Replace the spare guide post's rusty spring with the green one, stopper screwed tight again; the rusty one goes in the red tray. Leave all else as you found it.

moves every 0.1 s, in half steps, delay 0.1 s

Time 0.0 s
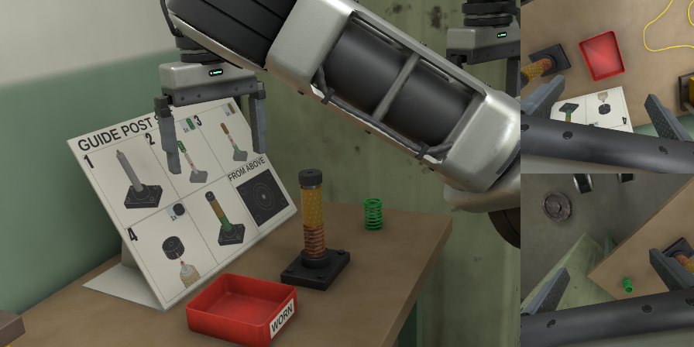C518 R577551450500600500412500452110e645506473 L481551422500600500412500453110e496500352

hold
B500500505
B500500518
B500500536
L497500497 B500500551
B500500561
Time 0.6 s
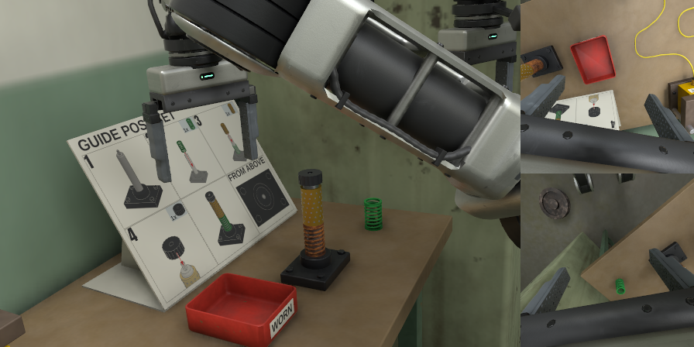C518 R572551447500600500416500446110e640506475 L478551413500600500416500446110e497500346

R498500499 L499500497 B500500565
R498500499 B500500563
B500500556
B500500544
B500500528
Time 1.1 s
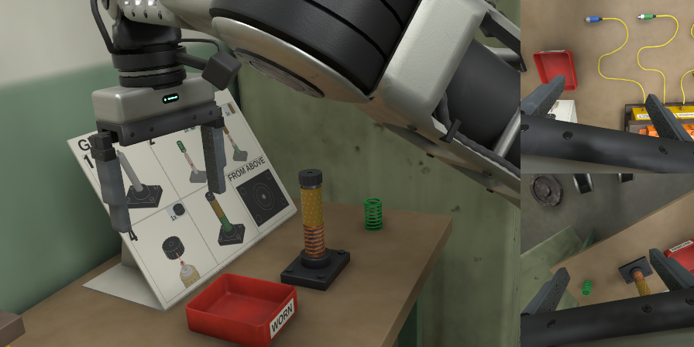C518 R555551436500600500431500428110e612506478 L471551379500600500431500428110e507500317

R502500501 L501500503 B500500511
L500500504
R501500503
hold
hold
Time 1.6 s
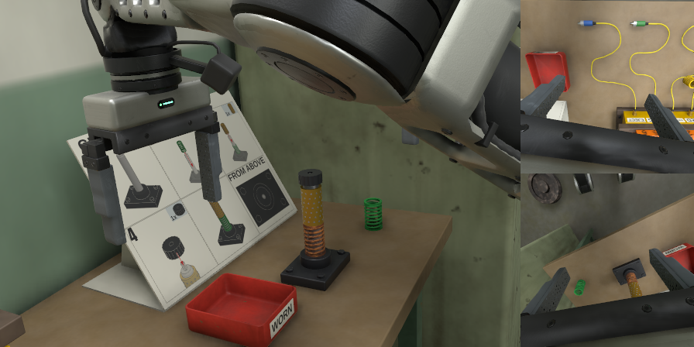C518 R554551435500600500432500426110e610506478 L471551377500600500432500426110e508500315

hold
R499500502500502500460
R498504506497512503460
R495510511491524505460
R494516519486536507487
R491520527481546509500
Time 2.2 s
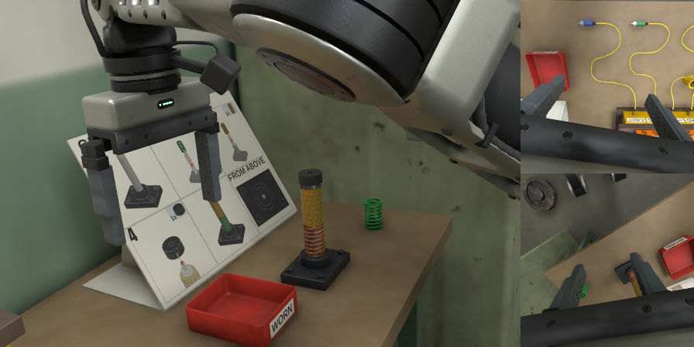C518 R553552436497600496424495435058e612507480 L471551377500600500432500426110e508500315

R490522530478554511500
R490524530478556511500
R489522532480556511500e548520524
R489522532479556513500e550518520
R487520531479558513500e549518518
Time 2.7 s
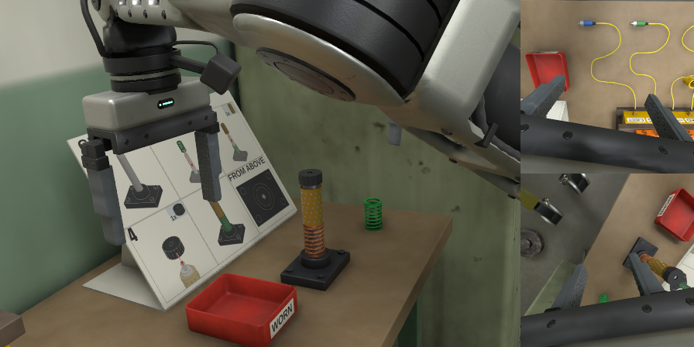C518 R550558445481597482404478483058e622514487 L471551377500600500432500426110e508500315

R486522533480556511500
R488522534478556511500
R487522536478556512500
R487522536479556513500
R489522537480556511500
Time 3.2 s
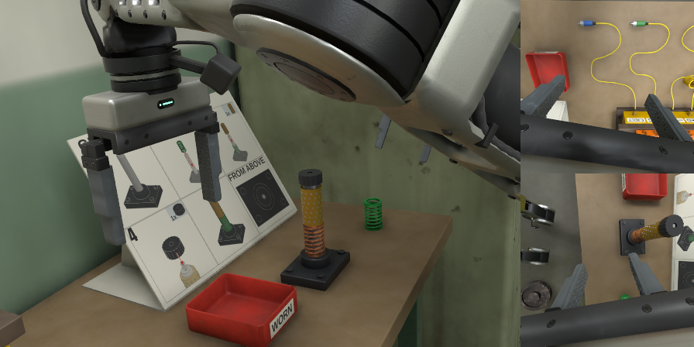C518 R547564454459589479413469539058e635520492 L471551377500600500432500426110e508500315

R489520537480558511500
R489520537478558511500e532508502
R489522539478556512500
R489520539479556513500
R490522539480556511500
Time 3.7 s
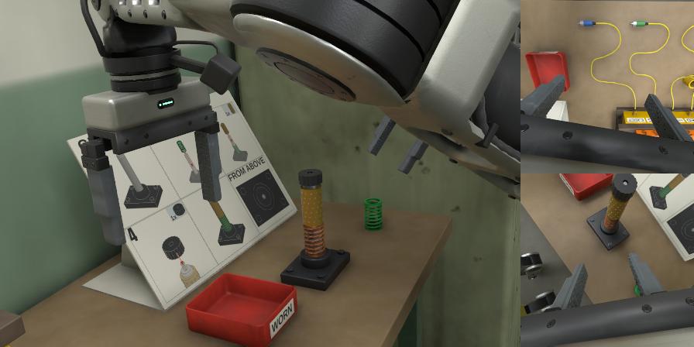C518 R544570464441580489450474582058e644524493 L471551377500600500432500426110e508500315

R490522539478558511500
R492522540478558511500
R492520540480556511500
R493522538480554511500
R494520536480550511500e495510502
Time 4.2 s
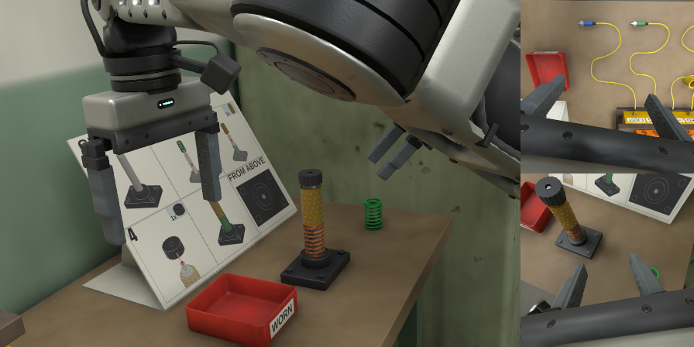C518 R541576475433573508501489599058e646528494 L471551377500600500432500426110e508500315

R495514528485540509500
R497508518491528505500
R499506508495514502500
hold
hold
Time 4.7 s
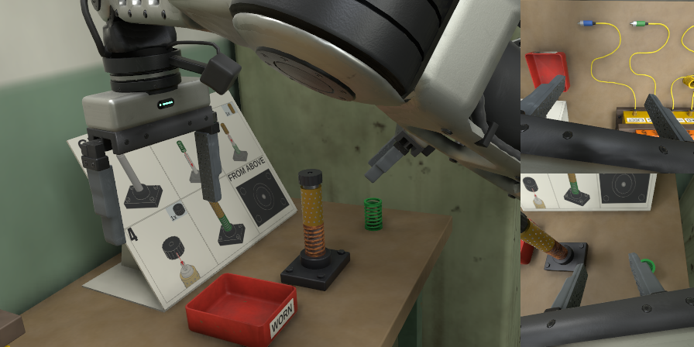C518 R540579480432571519528500596058e645531494 L471551377500600500432500426110e508500315

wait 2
L499498497
L496496494502502501500
L494494489504504502500
L493492484506504502500
L492490482505506504500e510502480
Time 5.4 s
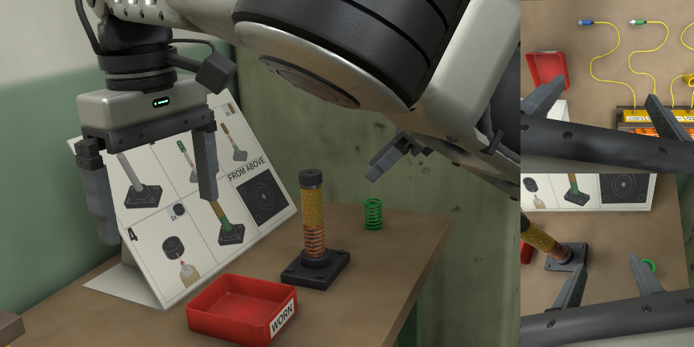C518 R540579480432571519527500596058e645531494 L470550375499600502431501428110e509501314

L490488477507508505500e512500477
L489486474507510503500e512506470
R500500500 L487488469509510504500e511510468
L488488467510512506500e513514464
L488486465510514506500e514518460
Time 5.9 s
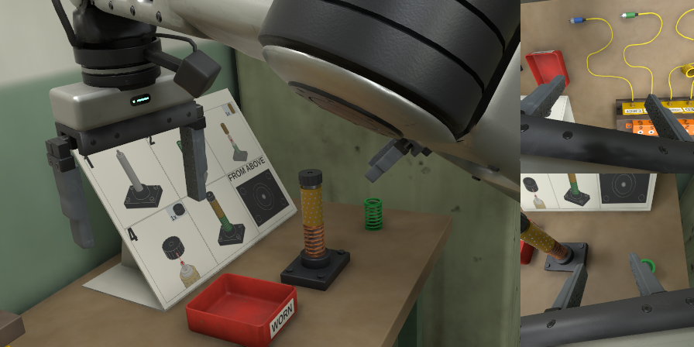C518 R540579480432571519527500596058e645531494 L467547368496599510425503434110e511502306

L488488465512516507500e512522460
L487492464514518508500e513526458
L488494465513522510500e512532460
L491498468513524510500e511536461
L492500473515526511500e509540463
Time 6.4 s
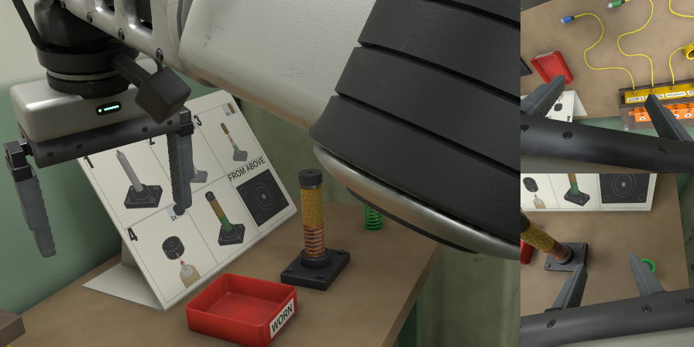C518 R540579480432571519527500596058e645531494 L464544359491597523414505449110e515509295

L492502477516528513500e506546464
L493504484516532513500e504552469
L495506491517534516500e502554475
L496508500517536518500e497556481
L497506512518540520500e492558488
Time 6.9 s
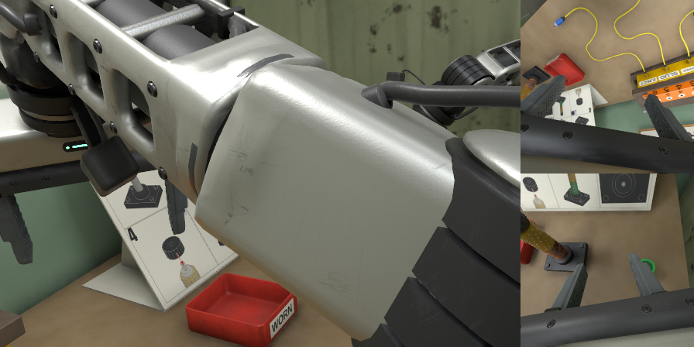C518 R540579480432571519527500596058e645531494 L462545354488590542403499476110e516522286

L499506523517544522500e486560497
L500502532517546527500e481558505
L504498543516548528500e478556512
L506494554518550531500e471554523
Re501498498 L509494567518552531500e467550534
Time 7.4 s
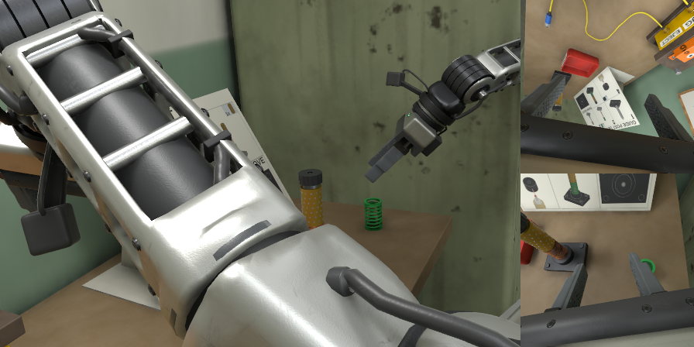C518 R540579480432571519527500596058e645531494 L463545363491579560404476517110e512538286

L513494579516552528500e460544544
L520496599517558527500e450542564
L529506614518562518500e450536575
L539516622514560508500e449522587
L549522628510558502500e451510599
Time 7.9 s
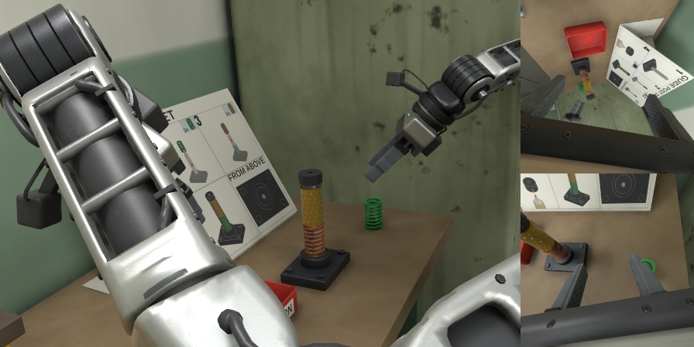C518 R540579480432571519527500596058e645530494 L468546388511568573432452555110e501550300

L558524628504556500500e460504603
L565526620501554498500e466488603
L571524611497552501500e475478602
L574520604496548505500e484472603
L575516596493546508500e492460598
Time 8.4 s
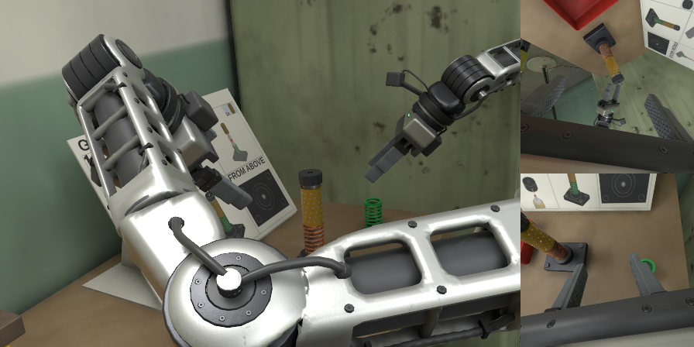C518 R540579480432571520528500596058e645531494 L486552420546567558469451581110e491549328

Re500504500 L574518584491542511500e500452595
L569514574489540515500e509446588
L564510565491536518500e516442587
L555510555489534521500e525444577
L548510548488530523500e531442573
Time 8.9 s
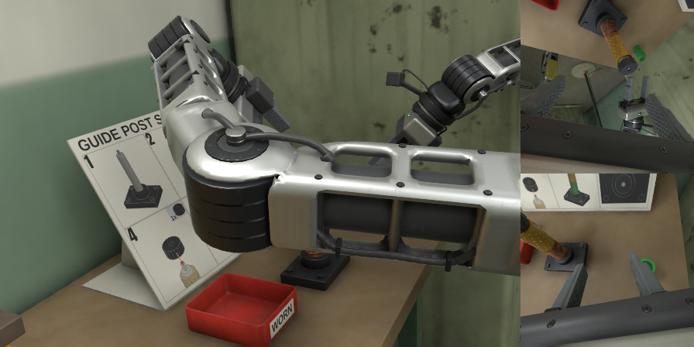C518 R541579480432571519527500596058e645531494 L506557442553580529512459590110e493533359

L540506540490526524500e535436568
L529504534489524526500e541440558
L521498528491520527500e543442554
L514494523491518527500e544448546
L509492521493516527500e544454540
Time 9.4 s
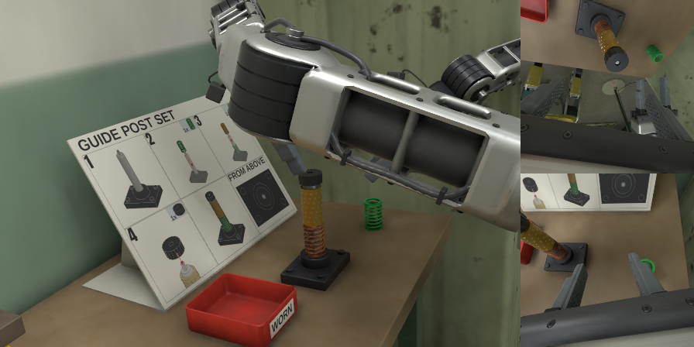C518 R540579480432571519527500596058e645530494 L514557451538592512538473588110e502520372

L506488518493514527500e546456536
L500486515494512526500e545460532
L497482512495510524500e543464526
L495482511495508522500e540470519
L496482509496508520500e536474517
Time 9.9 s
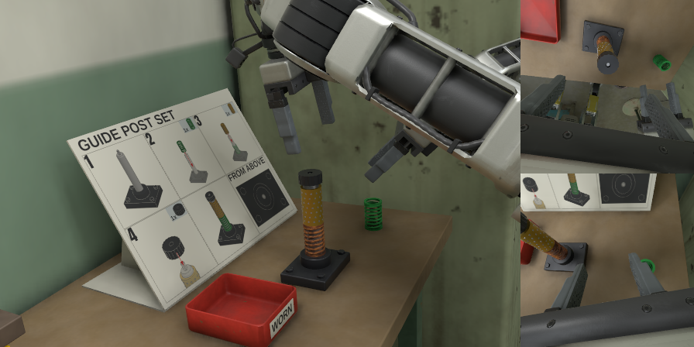C518 R540579480432571519527500596058e645531494 L514553455517599503553489584110e514509382

L497482507497506518500e533478515
L497484507498504514500e528482511
L496486505499504513500e522486509
L497488503498504510500e517488505
L497492501500502506500e511492505
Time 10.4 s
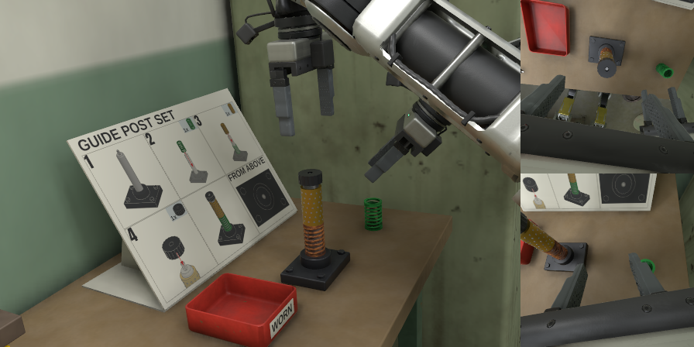C518 R540579480432571519527500596058e645531494 L513549457502600500558499581110e522503386

L499496502
hold
hold
L500518500500512500460
L498540499500526500460e473520498
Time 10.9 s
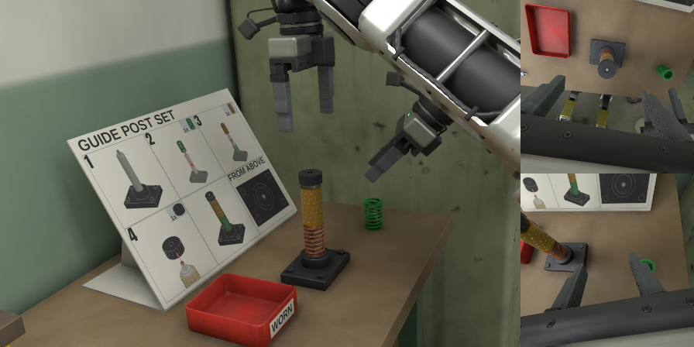C518 R541579480432571519527500596058e645531494 L513550457500600500561500579098e523502386

L496562500500538500460e467528495
L496574500500546500480e471528497
L497574501500550500500
L497564501500550500500
L500550500500542500500
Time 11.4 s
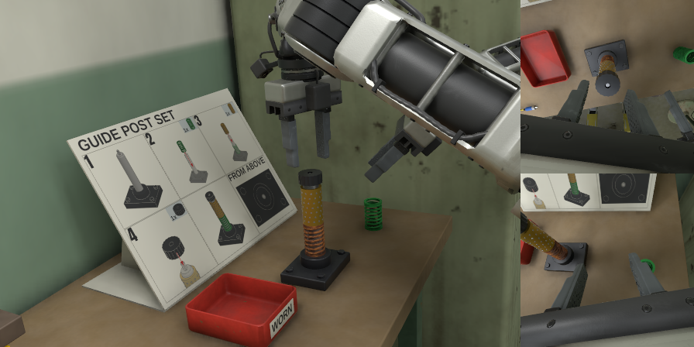C518 R540579480432571519527500596058e645530494 L512568457500600500588500547050e516511385

L500536500500532500500
L500520500500516500500
hold
L500500500502500501500
hold
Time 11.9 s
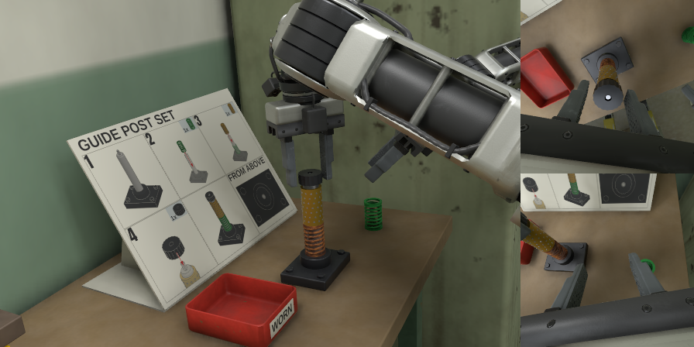C518 R540579480432571519527500596058e645530494 L512573457500600500594500534050e514513385

L500500500500500500500
L500500500
L500500500500492500460
L500500500500456500460e510488502
L502500501500418500460
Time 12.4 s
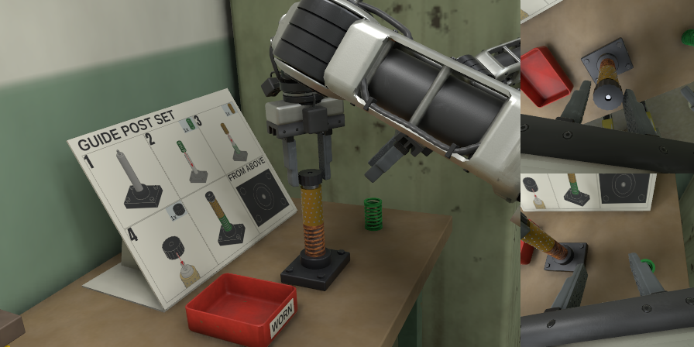C518 R541579480432571519527500596058e645531494 L513573457500600500589500546036e515512385

L500500500500398500490e512484503
L500500500500394500490
L500500500498394499490
L500500500498396499500
L500500500500396500500e497504501
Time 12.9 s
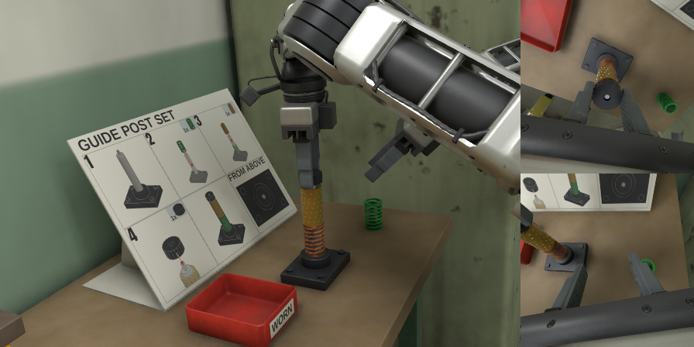C518 R540579480432571519527500596058e645530494 L512573457500600500523500597036e517510385

L500500500500394500500
L500500500500394500500
L499500502500396500500e501500503
L499500502498396499500
L499500502500396500500e497504501
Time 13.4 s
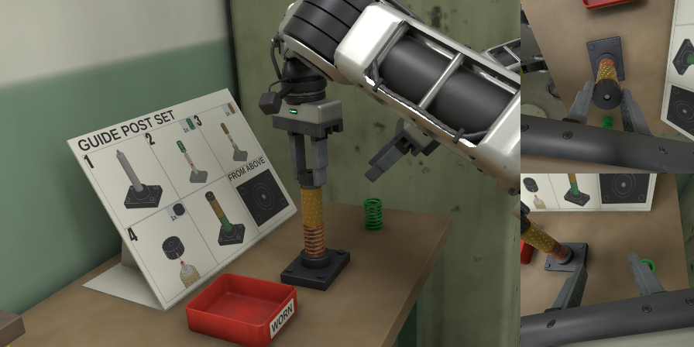C518 R540579480432571519527500596058e645531494 L512572457500600500432500573036e517510385

L499498502500394500500
L499498502500394500500
L499498502500396500500
L499498502500396500500e496506498
L499498502500394500500
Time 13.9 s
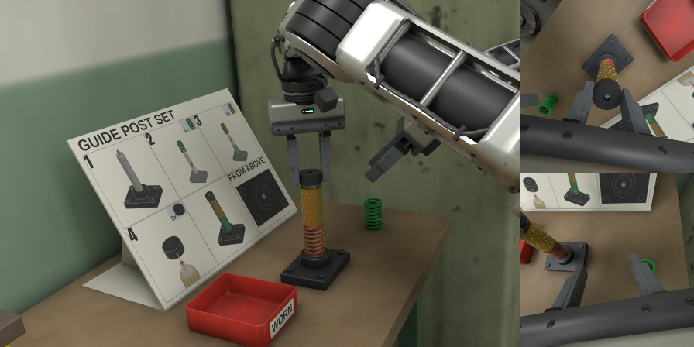C518 R541579480432571519527500596058e645531494 L513572457500600500403500475036e517510386

L499498502502394501500
L497498501502396501500e498498499
L497498501500396500500
L497498501500394500500e498502499
L497498501500394500500
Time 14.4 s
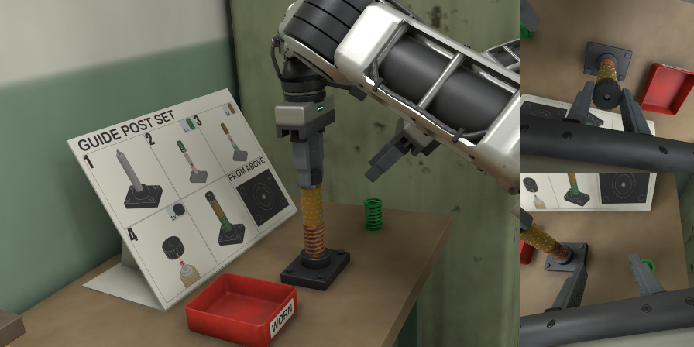C518 R541579480432571519527500596058e645530494 L513572457500600500457500409036e517510386

L497498501500396500500e498502499
L497498501499396502500
L497498501499394502500e500502500
L497496501500394500500
L497494501500396500500
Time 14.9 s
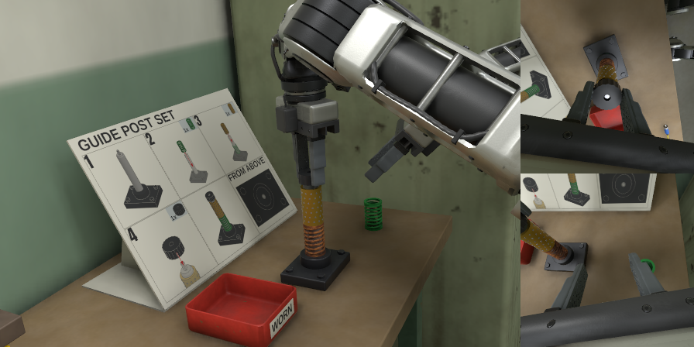C518 R541579480432571519527500596058e645530494 L513572457500600500552500414036e517510386

L498494499500402500500
L498494499500438500500
L498494499500478500500
hold
hold
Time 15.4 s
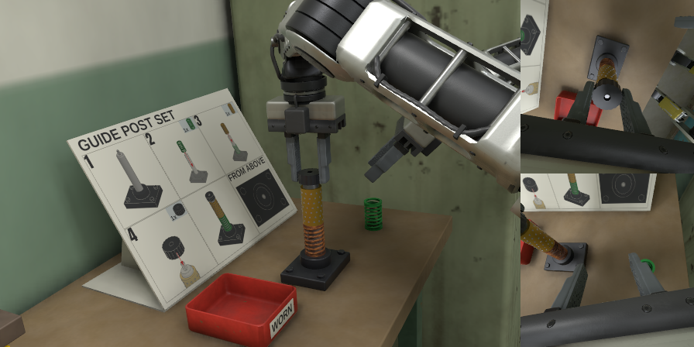C518 R540579480432571519527500596058e645530494 L513572457500600500589500455036e517509386

L498494499500546500510e500500500
L498496499500592500508
L498498499500610500500
L500506500500612500500e487516499
L502504501500612500500
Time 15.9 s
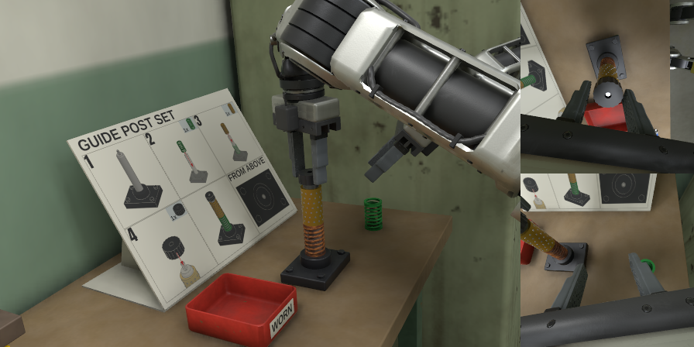C518 R540579480432571519527500596058e645530494 L512572457500600500535500406044e515511385

L503502499500612500500
L501502498500612500500e492512499
L500502500500612500500
L500500500500612500500
L498500499500612500500e493512501
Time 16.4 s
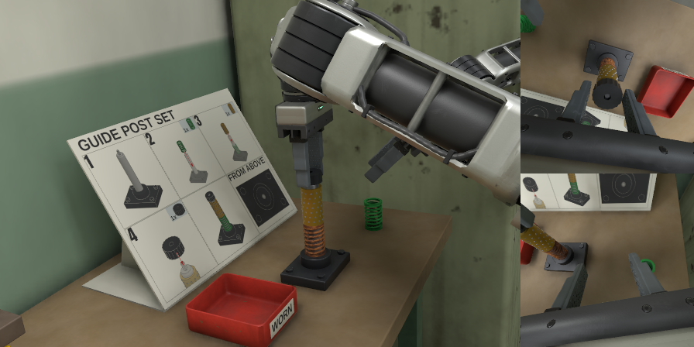C518 R541579480432571519527500596058e645531494 L513572457500600500445500416044e513514385

L500500500500612500500
L500500500499612502500
L500500500500612500500e496510500
L500500500500610500500
L500500500500610500500
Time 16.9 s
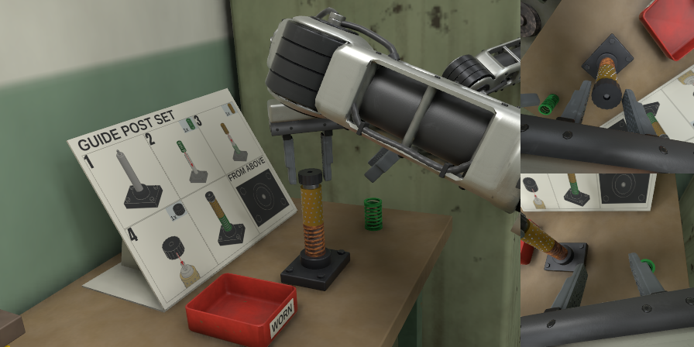C518 R540579480432571519527500596058e645530494 L512572457500600500400500506044e511518385

L500500500500612500500e497510503
L499500502500612500500
L500500500500612500500
L500500500500612500500e497508501
L500500500500612500500
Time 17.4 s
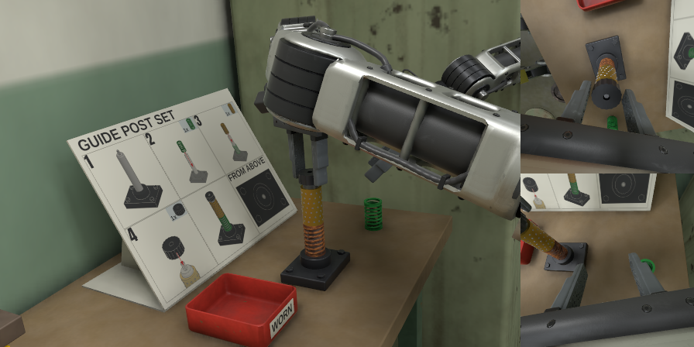C518 R540579480432571519527500596058e645531494 L512572457501600500455500589044e510521385

L502500501502612501500
L500502500500612500500e498506499
L498500499500612500500
L500498500500612500500
L500500500500610500500e498508499
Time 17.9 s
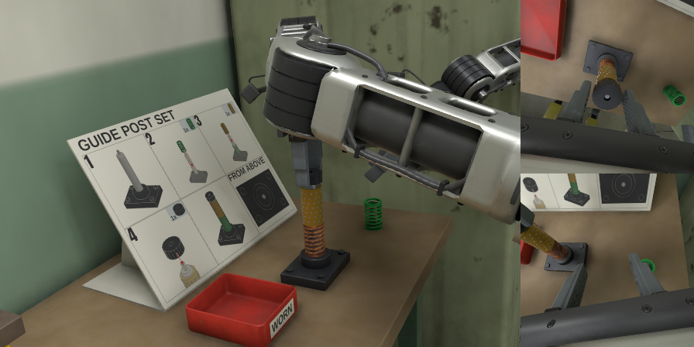C518 R540579480432571519527500596058e645530494 L512572457500600500554500584044e509523385

L500500500500604500500
L502500501500566500500
hold
hold
L500500500500500500500
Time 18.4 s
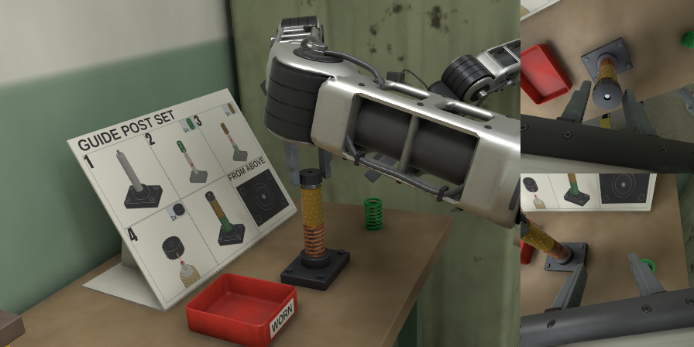C518 R540579480432571519527500596058e645531494 L513572457500600500592500538044e509525386

hold
L500500500500492500460
L500500500500454500460
L498500499500412500464e502490496
L498500499500392500500
L500500500500388500500
